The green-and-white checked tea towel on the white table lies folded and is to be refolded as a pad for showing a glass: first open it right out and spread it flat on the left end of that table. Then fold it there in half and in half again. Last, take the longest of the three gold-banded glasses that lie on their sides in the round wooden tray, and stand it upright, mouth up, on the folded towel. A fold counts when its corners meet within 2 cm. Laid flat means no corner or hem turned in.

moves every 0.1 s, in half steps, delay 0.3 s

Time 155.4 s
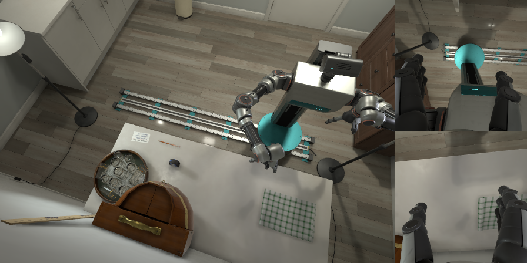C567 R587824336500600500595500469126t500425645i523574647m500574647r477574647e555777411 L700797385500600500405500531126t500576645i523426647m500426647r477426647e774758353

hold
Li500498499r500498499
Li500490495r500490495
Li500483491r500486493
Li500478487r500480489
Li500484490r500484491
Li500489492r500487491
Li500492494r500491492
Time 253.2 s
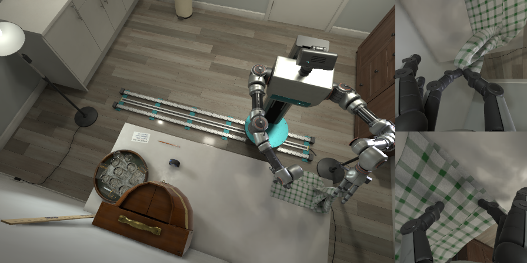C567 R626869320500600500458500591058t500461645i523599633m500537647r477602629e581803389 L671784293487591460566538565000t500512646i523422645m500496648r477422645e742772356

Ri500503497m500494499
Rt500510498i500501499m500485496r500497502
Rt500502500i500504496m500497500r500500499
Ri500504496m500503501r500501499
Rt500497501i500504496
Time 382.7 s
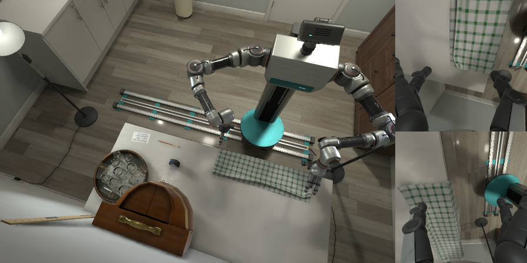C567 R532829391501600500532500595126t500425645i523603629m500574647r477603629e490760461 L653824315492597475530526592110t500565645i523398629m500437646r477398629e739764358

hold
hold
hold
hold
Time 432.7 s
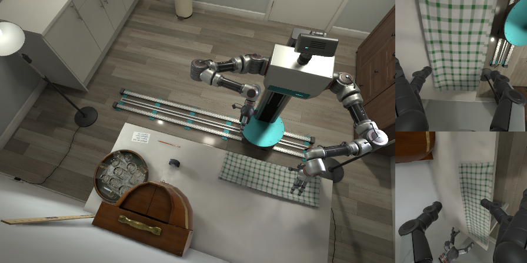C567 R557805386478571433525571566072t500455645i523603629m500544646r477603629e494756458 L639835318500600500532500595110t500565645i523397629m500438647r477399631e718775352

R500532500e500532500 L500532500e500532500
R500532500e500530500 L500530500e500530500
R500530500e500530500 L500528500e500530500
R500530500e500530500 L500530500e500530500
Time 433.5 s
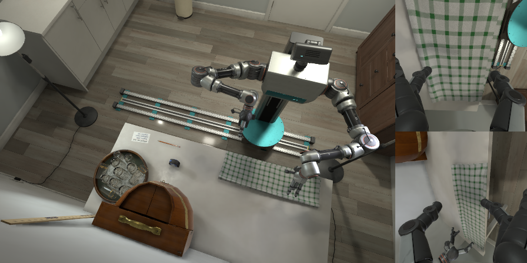C567 R557820386478571433525571566072t500455645i523603629m500544646r477603629e494772458 L639850318500600500532500595110t500565645i523397629m500438647r477399631e718791352

R500512500e503522501 L500514500e498520504
Re501504502
hold
hold
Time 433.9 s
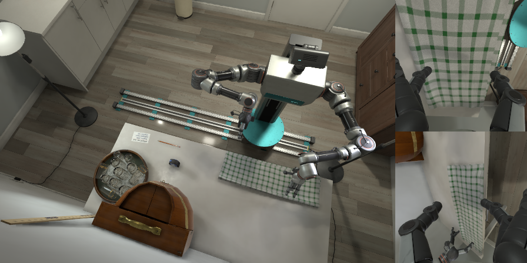C567 R557825386478571433525571566072t500455645i523603629m500544646r477603629e494778459 L639856318500600501532499595110t500565645i523397629m500438647r477399631e718797352

hold
hold
B500501500
B500509500
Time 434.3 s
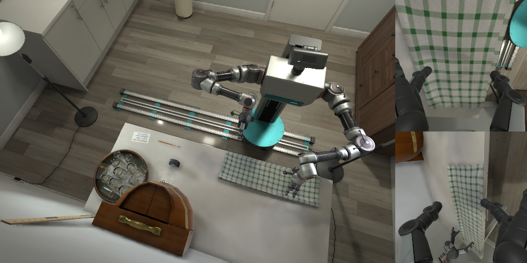C567 R557825386478571433525571566072t500455645i523603629m500544646r477603629e494778459 L639856318500600500532500595110t500565645i523397629m500438647r477399631e718797352

B500523500
B500538500
B499549499
B499554499
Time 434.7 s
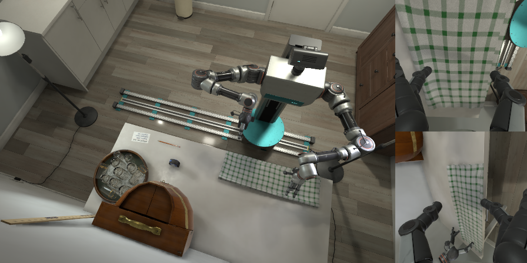C567 R558826386478571433525571566072t500455645i523603629m500544646r477603629e495778458 L640856318500600500532500595110t500565645i523397629m500438647r477399631e719797352

B500554500
R497502499 B500547500
B499536499
B499521499
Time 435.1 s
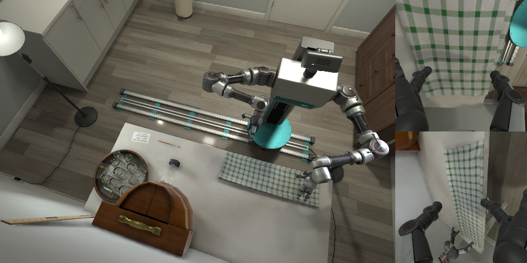C567 R580825379478571433525571566072t500455645i523603629m500544646r477603629e520778451 L662856311500600500532500595110t500565645i523397629m500438647r477399631e743797344

hold
hold
hold
hold
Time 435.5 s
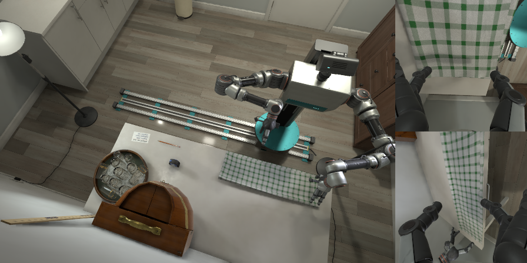C567 R594825375477571433525571566072t500455645i523603629m500544646r477603629e530778448 L676856307499600501532500595110t500565645i523397629m500438647r477399631e754797341

hold
hold
hold
hold
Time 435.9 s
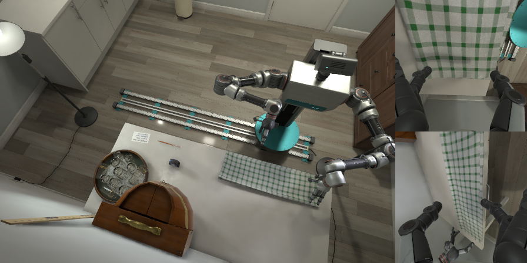C567 R592826375478571433525571566072t500455645i523603629m500544646r477603629e529778448 L674856307500600500532500595110t500565645i523397629m500438647r477399631e753797341

hold
hold
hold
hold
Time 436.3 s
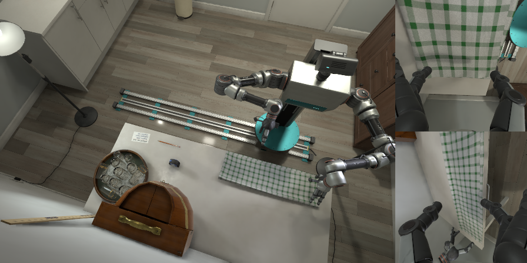C567 R592826375478571433525571566072t500455645i523603629m500544646r477603629e529778448 L674856307500600500532500595110t500565645i523397629m500438647r477399631e753797341

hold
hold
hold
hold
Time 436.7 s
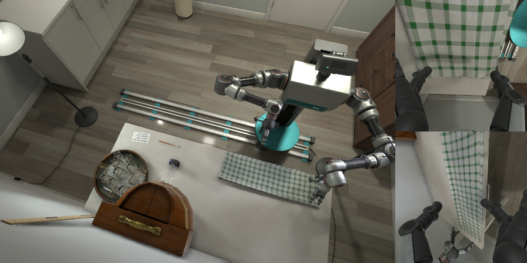C567 R592826375478571433525571566072t500455645i523603629m500544646r477603629e529778448 L674856307500600500532500595110t500565645i523397629m500438647r477399631e753797341

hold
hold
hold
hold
